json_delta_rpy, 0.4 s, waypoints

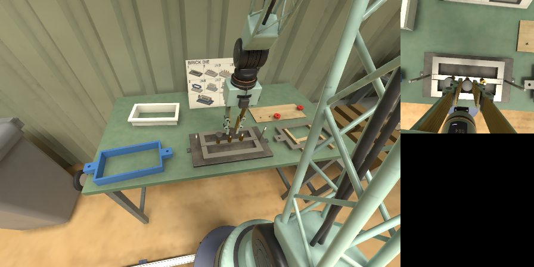R 515 -51 133, 1 0 -100, -10 -99 0, 32. Base. Head -11 48. Camera 57 195 648, 66 -13 -74, -19 -98 0

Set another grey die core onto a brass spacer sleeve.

{"arm": {"position": {"x": -0.2, "y": 0.0, "z": -8.9}, "rotation": {"roll": 0.1, "pitch": 0.3, "yaw": -0.8}, "grip": 0.13}, "base": {"forward": -0.1, "left": 0.1, "turn_left": 0.1}, "head": {"pan": -0.7, "tilt": 0.1}}
